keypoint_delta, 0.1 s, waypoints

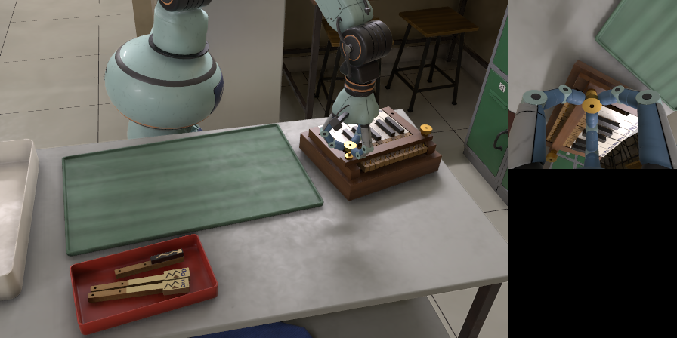R 217 712 955, 0 100 0, -42 0 91, 22, tips 0 -20 132, 16 9 132, -16 9 132. Base. Camera 818, 1 63 78, 100 -1 0

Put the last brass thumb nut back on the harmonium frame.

R500506500494501513507501487t500501500i497499499m504497498 B500500500
